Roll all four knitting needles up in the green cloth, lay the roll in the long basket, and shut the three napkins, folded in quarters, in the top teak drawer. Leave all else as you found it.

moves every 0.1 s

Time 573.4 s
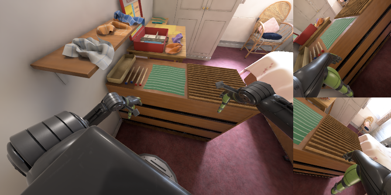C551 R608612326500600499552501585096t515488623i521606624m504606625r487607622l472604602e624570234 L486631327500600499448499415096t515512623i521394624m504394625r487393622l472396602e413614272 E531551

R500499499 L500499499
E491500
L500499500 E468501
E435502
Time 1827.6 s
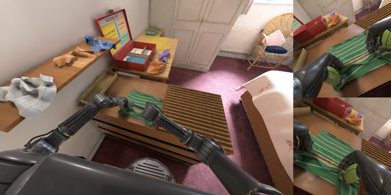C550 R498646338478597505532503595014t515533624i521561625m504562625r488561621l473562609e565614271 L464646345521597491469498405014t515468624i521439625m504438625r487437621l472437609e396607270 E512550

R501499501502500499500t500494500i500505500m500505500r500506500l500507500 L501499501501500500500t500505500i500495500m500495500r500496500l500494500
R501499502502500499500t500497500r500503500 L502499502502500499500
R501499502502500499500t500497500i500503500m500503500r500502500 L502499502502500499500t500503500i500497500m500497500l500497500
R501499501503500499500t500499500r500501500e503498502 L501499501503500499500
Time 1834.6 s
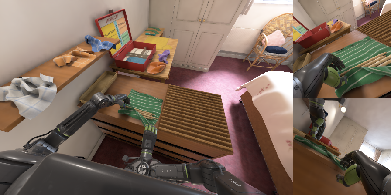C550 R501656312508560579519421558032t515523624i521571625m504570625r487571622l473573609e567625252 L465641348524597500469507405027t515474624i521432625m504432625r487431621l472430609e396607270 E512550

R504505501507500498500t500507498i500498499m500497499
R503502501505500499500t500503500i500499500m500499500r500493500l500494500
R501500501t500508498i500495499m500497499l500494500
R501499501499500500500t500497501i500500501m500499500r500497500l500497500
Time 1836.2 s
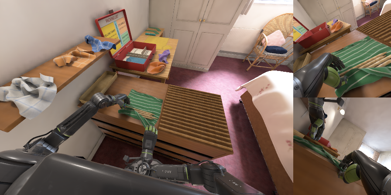C550 R502654312508559581518420557011t515535624i521560625m504562625r488560622l473561609e567625251 L465641348524597500469507405027t515474624i521432625m504432625r487431621l472430609e396607270 E512550

R500498498501500500500t501507498i500496499m500498499r500497500
R500497499t500504499i500498499m500499500l500499500
R500496500498500501500m500499500r500498500l500499500
R501496500495500502500t500501500i500499500m500499500
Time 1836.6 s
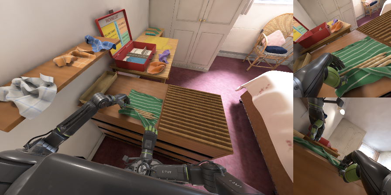C550 R502653312508560580519421558003t515540622i521557624m504560625r488556622l473558609e567625251 L465641348524597500469507405027t515474624i521432625m504432625r487431621l472430609e396607270 E512550

R502496500493500502500t500503500
R501496501492500503500t501504499i500498500m500498500r500499500l500499500
R500496501492500503500t501505498i500497499r500498500
R501496500492500503500t501506498i500496499m500497500l500498500
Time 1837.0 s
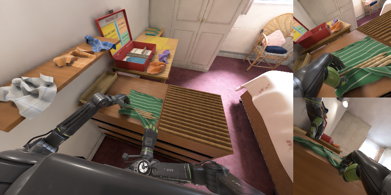C550 R502653312505569572522429567000t516543622i521556624m504558625r488555622l473557609e569625251 L465641348524597500469507405027t515474624i521432625m504432625r487431621l472430609e396607270 E512550

R501497500493500502500t501506497i500495498m500498499
R501498500496500501500t501507497m500498499
Rt501508497i499494498m500498499r500499500
Rt501509497i499493498
R500499500500500501500t501510496
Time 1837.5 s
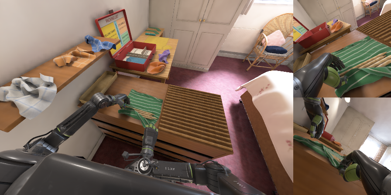C550 R502652312504573568523433571000t515544621i521556625m504556624r488554622l473556609e570624251 L465641348524597500469507405027t515474624i521432625m504432625r487431621l472430609e396607270 E512550

Rt502511496i499491497m500498500l500499500
hold
R502496501498500500500t502511495m500498499r500499500
R503493503496500501500t502512495i500490496m500498499l500499500e503497506
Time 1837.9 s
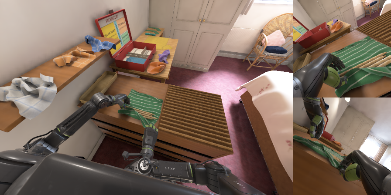C550 R502652312504574567523434571000t515545622i520556625m504555624r488553622l473555609e570624251 L465641348524597500469507405027t515474624i521432625m504432625r487431621l472430609e396607270 E512550

R504492506494501502500
R504490507492500503500
R504488507491500503500
R505488507491500503500
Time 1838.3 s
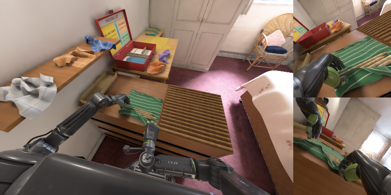C550 R503648315501581558526443578000t515546622i521556625m504555624r488552622l473554609e573623254 L465641348524597500469507405027t515474624i521432625m504432625r487431621l472430609e396607270 E512550

R505488507491500503500
R504488507491500503500
R504489507492500503500
R504490507493500502500
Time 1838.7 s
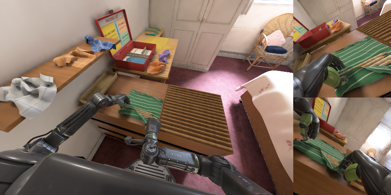C550 R505644317497588547528456585000t515546621i521556625m504555624r488552622l473554609e574621256 L465641348524597500469507405027t515474624i521432625m504432625r487431621l472430609e396607270 E512550

R503492505494500502500
R502493503495500502500
R502495501
hold
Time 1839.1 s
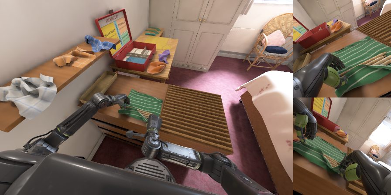C550 R505641319495591540529463588000t515546621i521556625m504555624r488552622l473554609e574620258 L465641348524597500469507405027t515474624i521432625m504432625r487431621l472430609e396607270 E512550

hold
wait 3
R501500501
hold
hold
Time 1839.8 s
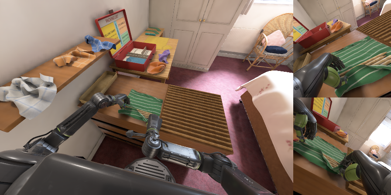C550 R506641319495591541529462588000t515546621i521556625m504555624r488552622l473554609e574620258 L465641348524597500469507405027t515474624i521432625m504432625r487431621l472430609e396607270 E512550

hold
R503497502497500501500e501497506
R505495506494500502500
R507493508492500502500
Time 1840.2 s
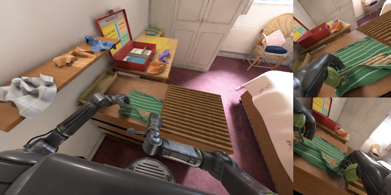C550 R507640321494593537530467590000t515546621i521556625m504555624r488552622l473554609e575619260 L465641348524597500469507405027t515474624i521432625m504432625r487431621l472430609e396607270 E512550

R508492509491500502500
R509491511490501502500
R509492511490501503500
R508494510491500503500
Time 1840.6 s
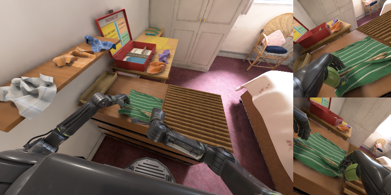C550 R510638324491597523531481593000t515546621i521556625m504555624r488552622l473554609e576617263 L465641348524597500469507405027t515474624i521432625m504432625r487431621l472430609e395607270 E512550

R508496510491500502500
R508498511491500502500
R507500511492500502500
R507502511492500502500
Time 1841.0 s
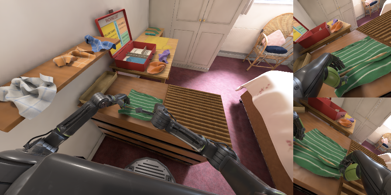C550 R513637329487599509531495595000t515546621i521556625m504555624r488552622l473554609e576615266 L465641348524597500469507405027t515474624i521432625m504432625r487431621l472430609e395607270 E512550

R507504511492500502500
R507505510493500502500e502494507
R506505509494500502500
R506505508495500501500
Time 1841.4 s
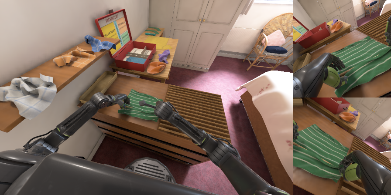C550 R515639333485599499531505595000t515546621i521556625m504555624r488552622l473554609e576613269 L465641348524597500469507405027t515474624i521432625m504432625r487431621l472430609e395607270 E512550

R504505507496500501500
R503505506497501501500
R502505504498501501500
R502505503499500501500
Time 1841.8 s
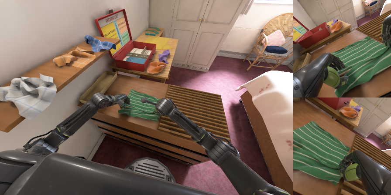C550 R516643336483598493532512594000t515546621i521556625m504555624r488552622l473554609e576612270 L465641348524597500469507405027t515474624i521432625m504432625r487431621l472430609e395607269 E512550

R502505503
R502504502499500500500
R502503501
R501501501
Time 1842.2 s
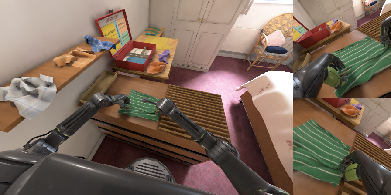C550 R517645337483598492531514594000t515546621i521556625m504555624r488552622l473554609e575612270 L465641348524597500469507405027t515474624i521432625m504432625r487431621l472430609e395607270 E512550

hold
hold
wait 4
R500498498
hold
